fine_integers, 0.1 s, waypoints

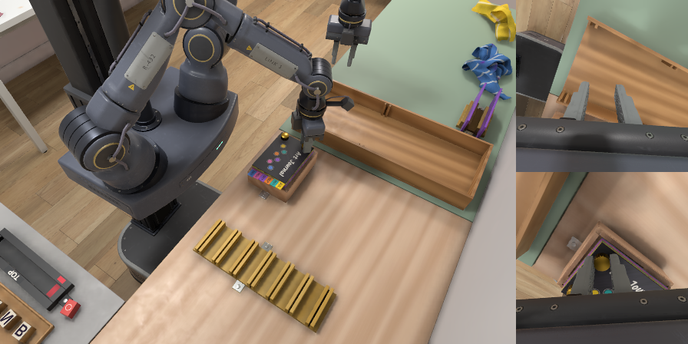R 393 163 90, 0 -1 -100, 64 -77 0, 20. L 368 417 193, 0 0 -100, 95 31 0, 33. Base. Camera 626 -473 849, -31 51 -80, 85 52 0
39297,16339,8954,29510,10616,-54,2010,36821,41654,19275,18448,25385,1,3331,0,0,0

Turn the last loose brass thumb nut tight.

39375,16381,8931,29471,10740,-71,3010,36785,41664,19259,18484,25355,-19,3331,59,-80,-1
